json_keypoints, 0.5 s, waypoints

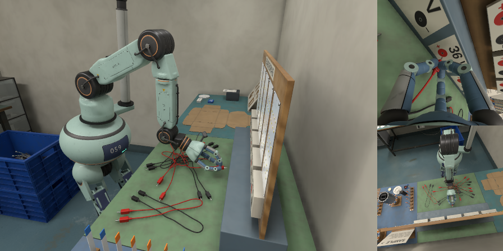R 542 135 53, 85 26 -46, 48 -76 44, 3, tips 0 -12 146, 3 1 142, -10 9 147. Base. Camera 860 -543 556, -52 75 -40, 82 57 -1
{"arm": {"points": [440.5, 103.4, 107.9, 536.7, 144.1, 47.5, 547.9, 126.3, 57.9], "thumb": [0.0, -12.3, 145.9], "index": [3.1, 1.3, 142.4], "middle": [-10.3, 8.7, 146.7]}, "base": [0.0, 0.0, 0.000]}

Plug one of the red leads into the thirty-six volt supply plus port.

{"arm": {"points": [455.0, 116.1, 112.9, 549.7, 153.4, 48.3, 560.7, 135.9, 58.3], "thumb": [0.0, 4.8, 135.9], "index": [-8.9, -5.6, 133.4], "middle": [10.7, -8.3, 130.7]}, "base": [-0.2, 0.0, 0.000]}
